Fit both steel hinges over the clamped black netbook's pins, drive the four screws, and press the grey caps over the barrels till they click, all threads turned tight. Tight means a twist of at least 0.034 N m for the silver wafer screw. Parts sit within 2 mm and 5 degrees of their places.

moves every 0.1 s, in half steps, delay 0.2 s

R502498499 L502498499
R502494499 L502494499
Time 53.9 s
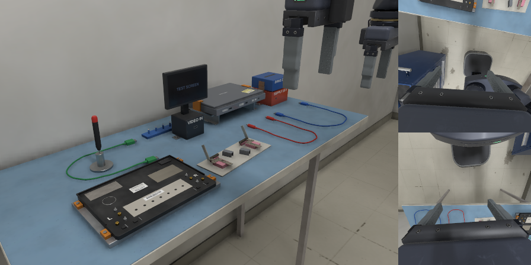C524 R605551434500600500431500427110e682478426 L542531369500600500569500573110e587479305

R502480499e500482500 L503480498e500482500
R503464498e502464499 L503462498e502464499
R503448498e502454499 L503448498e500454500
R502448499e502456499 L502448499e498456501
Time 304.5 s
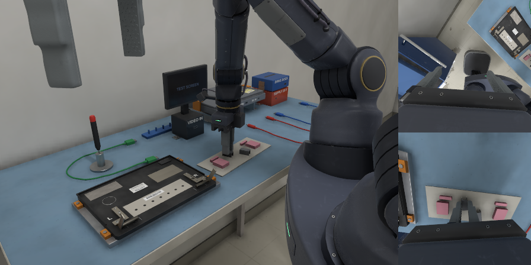C524 R519604450500600500552500585014e517484402 L480513316500600500521500598110e551461285

hold
hold
R502488499
R502472499
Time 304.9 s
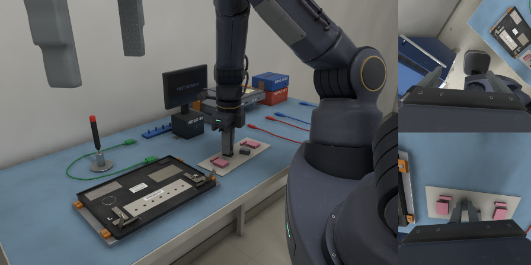C524 R519604451500600500552500585014e517484403 L480513316500600500521500598110e551461285

R502440499
R500416500
R496418493499496498500
R488436479499490498500
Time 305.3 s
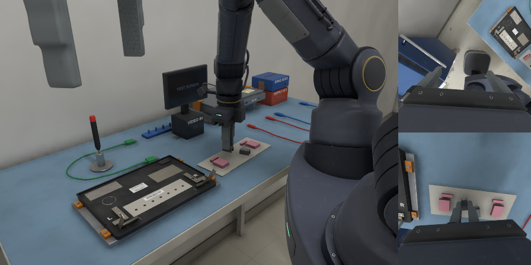C524 R519598451499600500552500585014e521480399 L480513316500600500521500598110e551461285

R468464452500478500500
R448484426500464500500
R431496404500454500500e529512426
R424500391500448500500
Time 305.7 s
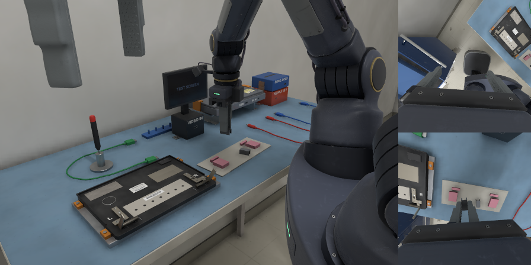C524 R515585446500600500545500589014e530476388 L480513316500600500521500598110e551461285

R422500388500446500500
R422498388498446501500
R422498388498446501500
R423498390498446501500
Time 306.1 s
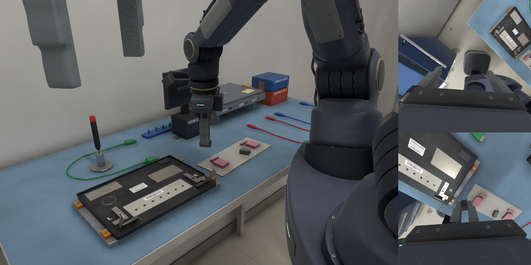C524 R500584424500600501511499599014e536479373 L480513316500600500521500598110e551461285

R422500388498446501500e500526468
R423500390498446501500e492528470
R425498393498448501500e487530477
R427500397498450501500e481530483
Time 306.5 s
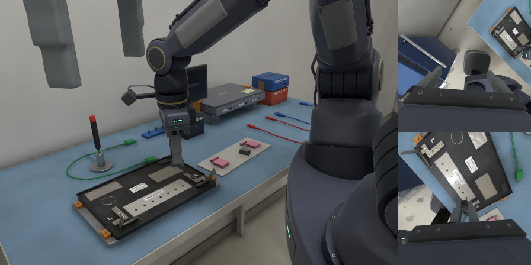C524 R483584400501600501471499596014e539483364 L480513316500600500521500598110e551461285

R441508416498460501500e477532488
R455520438498468501500e473532490
R473538465498480501500
R489548485498492501500
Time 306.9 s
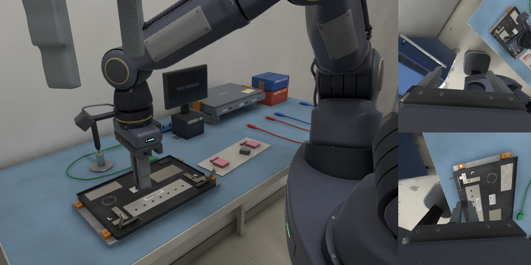C524 R469585378501600501440500580014e535490360 L480513316500600500521500598110e551461285

R498542497
R501524502
R501510502
hold
